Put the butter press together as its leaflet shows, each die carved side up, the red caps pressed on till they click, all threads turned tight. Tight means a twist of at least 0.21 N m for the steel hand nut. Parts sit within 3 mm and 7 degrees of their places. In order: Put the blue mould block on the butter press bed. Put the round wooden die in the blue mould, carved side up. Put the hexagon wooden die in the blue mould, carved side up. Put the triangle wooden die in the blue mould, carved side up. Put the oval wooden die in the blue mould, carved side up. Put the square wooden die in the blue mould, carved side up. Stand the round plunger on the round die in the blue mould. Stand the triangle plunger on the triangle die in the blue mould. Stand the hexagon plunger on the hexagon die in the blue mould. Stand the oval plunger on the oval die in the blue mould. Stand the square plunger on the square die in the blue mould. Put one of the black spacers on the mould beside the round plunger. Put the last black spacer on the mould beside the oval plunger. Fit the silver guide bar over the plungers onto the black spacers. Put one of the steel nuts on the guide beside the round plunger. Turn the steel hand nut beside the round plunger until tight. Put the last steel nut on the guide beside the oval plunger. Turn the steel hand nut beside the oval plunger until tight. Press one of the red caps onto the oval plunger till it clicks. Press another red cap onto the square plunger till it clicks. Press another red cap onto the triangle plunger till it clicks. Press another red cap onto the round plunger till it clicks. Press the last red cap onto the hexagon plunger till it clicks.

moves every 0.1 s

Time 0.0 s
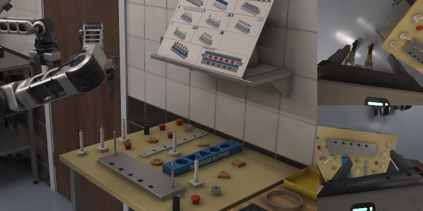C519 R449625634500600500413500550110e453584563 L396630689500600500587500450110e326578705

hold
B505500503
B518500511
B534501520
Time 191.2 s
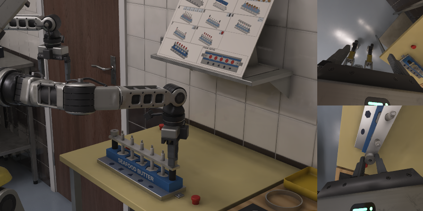C519 R512664593500600499526501597029e449601559 L398631713500600500591500458110e327579723

R500500500500555500500
R500500500500555500500
R500500500500555500500e501498501
R500500500500555500500
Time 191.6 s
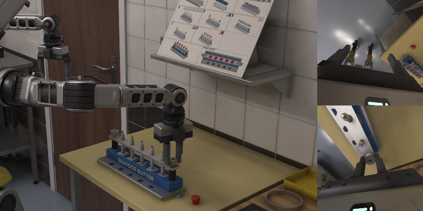C519 R512664593499600499593501537029e449599560 L398630713500600500591500458110e327579723

R500500500500555500500
R500500500500555500500
R500500501500555500500e500497501
R500500501500555500500
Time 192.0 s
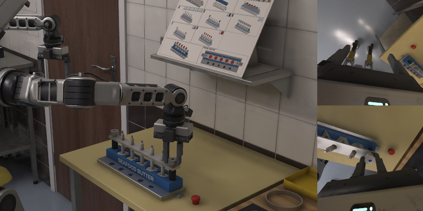C519 R511664593499600500590501457029e449597560 L398631713500600500591500458110e327579723

R500500501500555500500
R501500501500555500500e500497501
R501500500500555500500
R501500500501555500500
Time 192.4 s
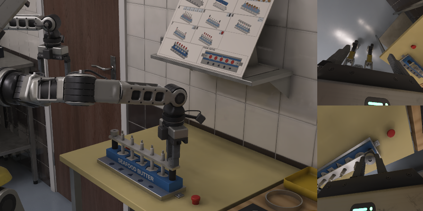C519 R511664593499600500529500404029e449595561 L398630713500600500591500458110e327579723

R501500500500555499500
R501500501500555500500e500495502
R501500501500555500500
R501500500500555500500
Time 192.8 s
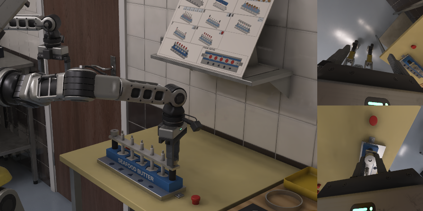C519 R511665593500600500450500414029e449592562 L398630713500600500591500458110e327579723

R501500500500555500500e499493502
R501500500500556499500
R501500500500556499500
R501500500500555500500e499493503
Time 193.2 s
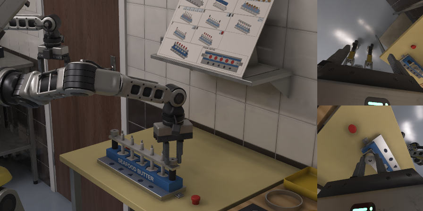C519 R511665593500600500402500479029e449589564 L398630713500600500591500458110e327578723

R501500500501555500500
R501500500501555500500
R501500500500555500500e501492505
R501500500500555500500
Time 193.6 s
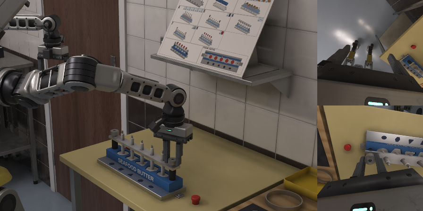C519 R511665593500600500419500558029e449586566 L398630713500600500591500458110e327579723

R501500500500543500500
R501500500500521500500
hold
hold
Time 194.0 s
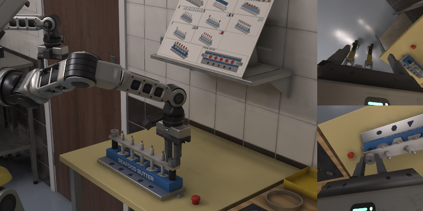C519 R511665593500600500439500579029e450583567 L398630713500600500591500458110e327578723

R501500500500499500510
R501500500500499500508
R500500500
R499500500500500500500
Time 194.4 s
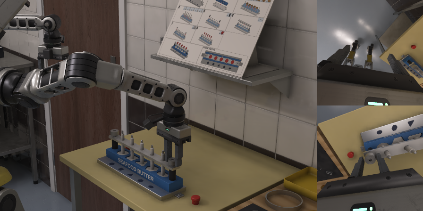C519 R512665593500600500438500579037e450583567 L398630713500600500591500458110e327578723

R499500500500497500500
R500500500500479500500
R500500500500460500500e499509494
R500500500500452500500
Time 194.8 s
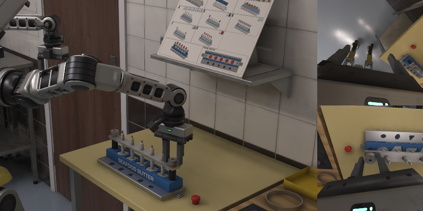C519 R512665593500600500413500549037e449585566 L398631713500600500591500458110e327579723

R500500500500451500500
R500500500500450499500
R500500500500450500500e499509495
R500500499499451500500
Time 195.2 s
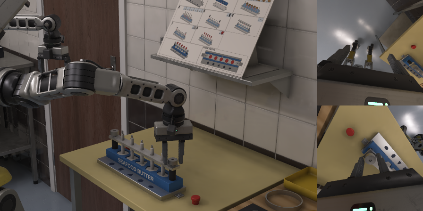C519 R512664593500600501403500476037e449588564 L398631713500600500591500458110e327579723

R500501500500451500500
R499501501500450500500
R500500501500450500500e499508496
R500500500500450500500
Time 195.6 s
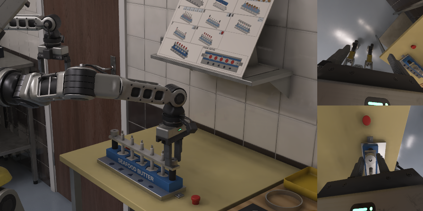C519 R512665594500600501437500422037e449591562 L398630713500600500591500458110e327579723

R500500499500451499500
R500500500500451499500
R500500500500454500500e499507497
R500500500500471500500
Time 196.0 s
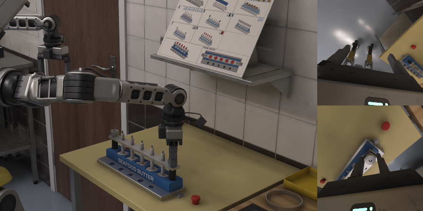C519 R512665593500600501510501401037e449594561 L398631713500600500591500458110e327579723

R500500500500489500500
hold
R500500500500500500464
hold
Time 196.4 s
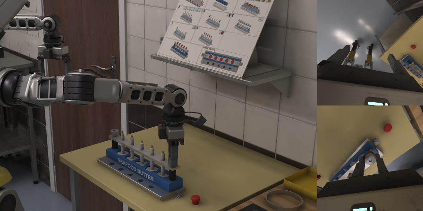C519 R512665593500600501515501401032e449595561 L398630713500600500591500458110e327579723

hold
hold
R500500500500504500500
R500500500500521500500
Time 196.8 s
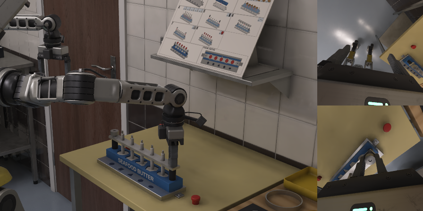C519 R512665593500600501508501400029e449594561 L398630713500600500591500458110e327579723

R500500500500538500500
R500500500500546500500e501496502
R500500500500548500500
R500500501500548500500
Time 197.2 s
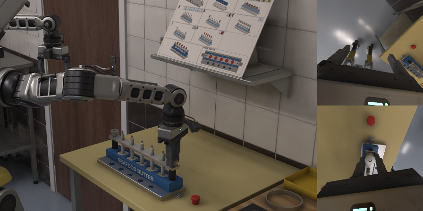C519 R512665593500600501451501413029e449592562 L398630713500600500591500458110e327579723

R500500501500548500500
R500500501500548500500e501496502
R501500501500548500500
R501500501500548500500
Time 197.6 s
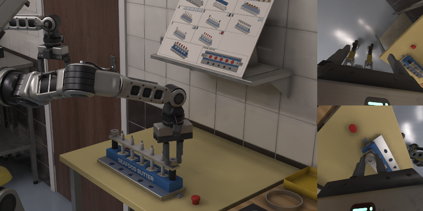C519 R511665593501600500403501476029e449589563 L398630713500600500591500458110e327578723

R501500500501548500500
R501500501501548500500e500494504
R501500501500547500500
R501500501500542500500
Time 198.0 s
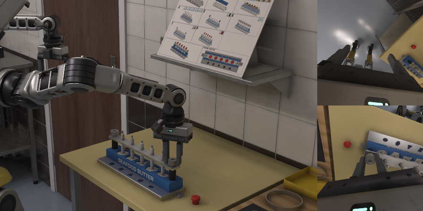C519 R511665593500600500410501544029e449586565 L398630713500600500591500458110e327579723

R501500501500537500500
R501500501501535500500e501497502
R501500501501534500500e501492505
R501500501501527500500e503476519
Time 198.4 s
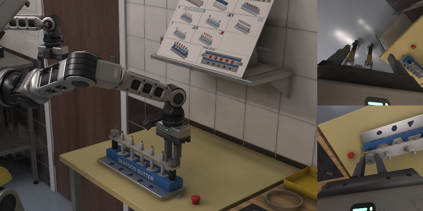C519 R511665593500600499439500579029e450583567 L398630713500600500591500458110e327578723

R501500501500519500500e505468530
R501500501500516500500e505471533
R500500500500515500500e505477531
R499500500500516500500e505480532
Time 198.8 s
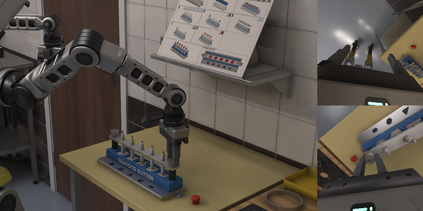C519 R512665593500600500463500593029e452571580 L398630713500600500591500458110e327579723

R499500500500523500500
R499500501500530500500
R500500501499533500500
R501500501499531500500
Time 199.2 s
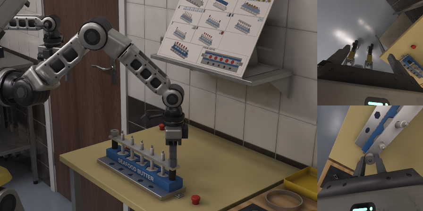C519 R511665593500600500505500600027e456564601 L398630713500600500591500458110e327578723

R501500501500521500500
R501500501500510500500
hold
hold
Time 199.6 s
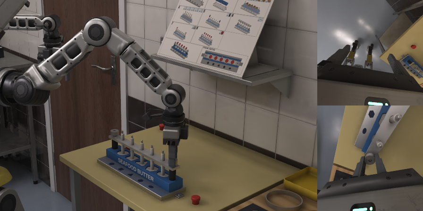C519 R511665593500600500516500599027e457565609 L398630713500600500591500458110e327579723

R501500501500503500510
hold
hold
hold
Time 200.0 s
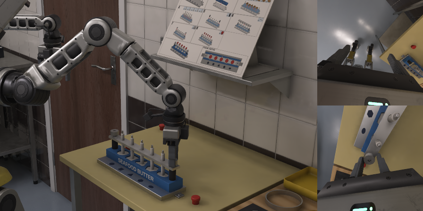C519 R512665593500600500518500598037e458565610 L398630713500600500591500458110e327579723

R499498500500500500500
R499490500e497496509
R501483500500498500500e496494513
R506483497500493500500e498498505
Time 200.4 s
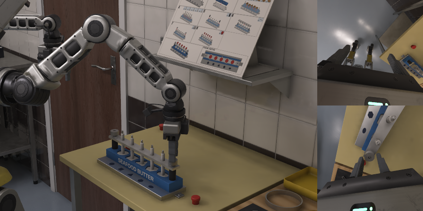C519 R512660593500600500516500599037e457563613 L398630713500600500591500458110e327579723

R512487491499489501503e503504495
R520493484499486502500
R526499479499484502500
R526510476499483501500
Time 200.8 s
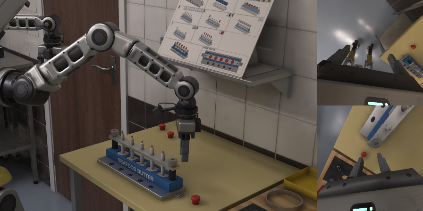C519 R521658586498600498494502600040e460568608 L398630713500600500591500458110e327579723

R523520477500483499500
R517528480501483498500
R511533484501482498500
R508533489501482499500
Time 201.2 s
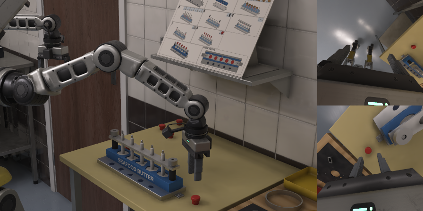C519 R527669578500600499471501596040e466581599 L398630713500600500591500458110e327579723

R505530494500483499500
R503524498500486499500
R501517499500490499500
R500509500500495500500
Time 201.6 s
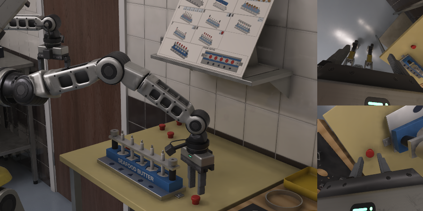C519 R529680577500600500450501587040e468589595 L398630713500600500591500458110e327579723

hold
hold
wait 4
R500500499
hold
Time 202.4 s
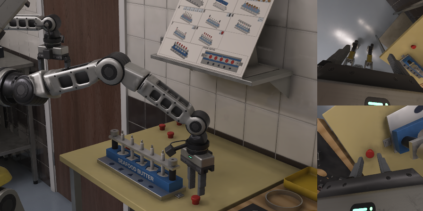C519 R529680576500600499450501587040e468589595 L398630713500600500591500458110e327579723

R500500500
hold
R500501500
R500508499
R499516499
R499519499
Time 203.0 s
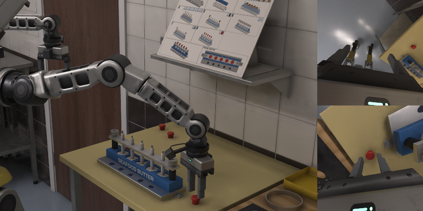C519 R529682576500600500450500587040e469591594 L398630713500600500591500458110e327579723

R500516500
R500510500
hold
hold
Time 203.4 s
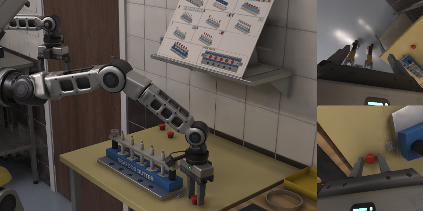C519 R529688576500600500450501587040e470594593 L398630713500600500591500458110e327579723

R500500500500500500460
hold
hold
hold
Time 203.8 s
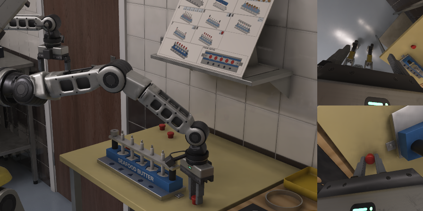C519 R529688576500600500450501587026e470594593 L398630713500600500591500458110e327579723

R499498500500499500500
R499490502500497500500
R498480505500494500500
R497471508500489500500
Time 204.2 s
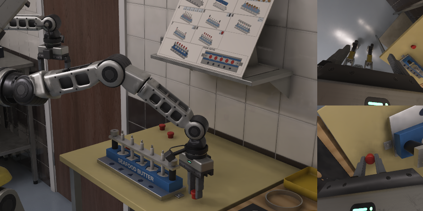C519 R528684577500600499446501584025e469591594 L398630713500600500591500458110e327579723

R496466511499485500500
R496467512499483500500
R497470512500483500500
R497474511500483499500
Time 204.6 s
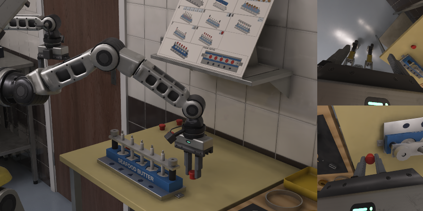C519 R526668583501600499425502566025e465579597 L398630713500600500591500458110e327579723

R496477510500483499500
R495480510500482500500
R495482510501482500500
R493485510501482500500
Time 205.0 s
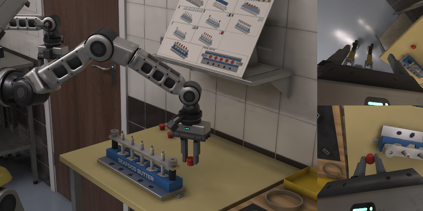C519 R524660587503600500410502544025e460572597 L398630713500600500591500458110e327579723

R491487510501483500500
R489488511500483500500
R486489513500483501500
R482491514500482501500
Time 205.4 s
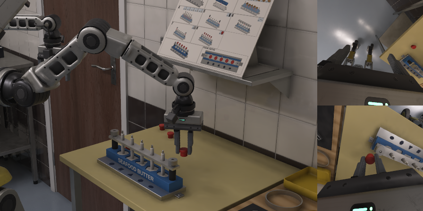C519 R519655592502600501402502519025e455566596 L398630713500600500591500458110e327579723

R478492515500482501500
R474493517500483501500
R472495518499483501500
R476498516499485501500
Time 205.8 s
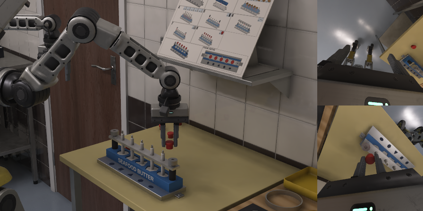C519 R509652599501600501400501496025e448558597 L398630713500600500591500458110e327579723

R481500512499487500500
R489504506500492500500
R497507502500496500500
R500507500
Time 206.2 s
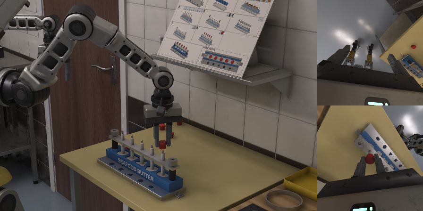C519 R504654602501600500402501482025e445556597 L398630713500600500591500458110e327579723

hold
hold
hold
R500501500
R501503501
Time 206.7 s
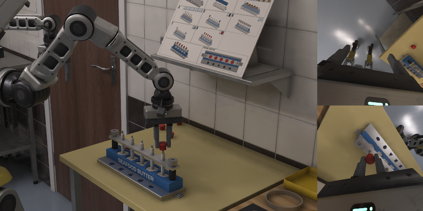C519 R504655602501600500402501482025e446556597 L398630713500600500591500458110e327579723

R500506501
R500507500
R500505499
hold
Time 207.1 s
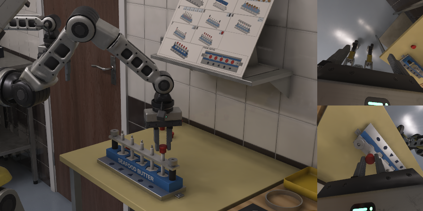C519 R504657602501600500402500482025e447557597 L398630713500600500591500458110e327579723

R500500500
hold
R500501500
R500504500
R500508500
R500509500
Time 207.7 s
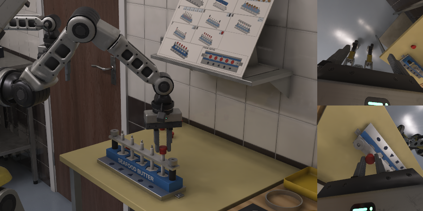C519 R504658602501600500402501482025e448558597 L398630713500600500591500458110e327579723

R500512500
hold
hold
R499505499
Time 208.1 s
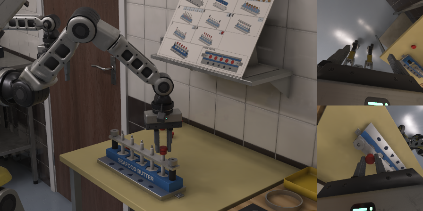C519 R504659602501600500402501482025e448558597 L398630713500600500591500458110e327579723

R499499499500500501511
R500498500
hold
hold
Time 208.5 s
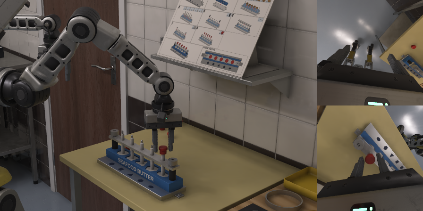C519 R504658602500600500402500482036e448558597 L398630713500600500591500458110e327579723

R500498500
R500491500
R499483501500499500500
R498485509501497500500e492496494
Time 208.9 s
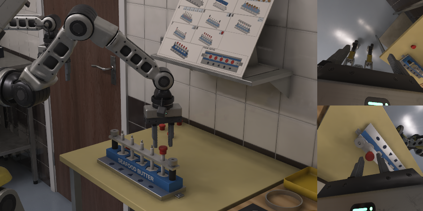C519 R504653603501600500402501481036e446556597 L398630713500600500591500458110e327579723

R496492520502494501500e495500489
R494500533503490502500e502506487
R494505544503487501504e508511487
R495512549503485501500e515514497
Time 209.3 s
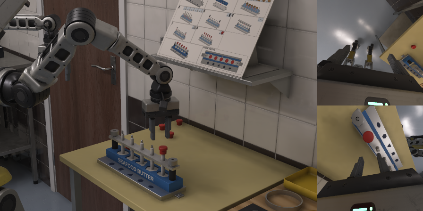C519 R501654618499600504406500465040e446558592 L398630713500600500591500458110e327578723

R495518549502484501500
R492523547501485501500
R488525546501487500500
R484524545500489499500
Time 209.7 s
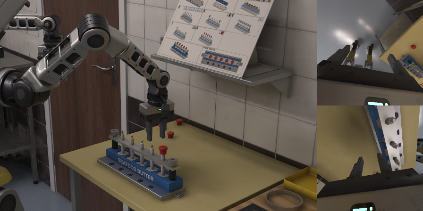C519 R497664639497600504416500446040e454563599 L398630713500600500591500458110e327579723

R480523543499490499500
R477521542499491499500
R475519542499492499500e510509525
R473517542499494499500e511513519
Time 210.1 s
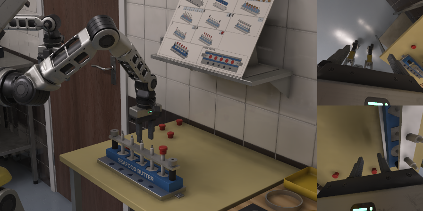C519 R488672655498600502423499436040e459566612 L398630713500600500591500458110e327579723

R471515541500495499500e511514519
R470513539500495498500e510514520
R471512537500495498500e509515520
R477510529500497499500e507514518
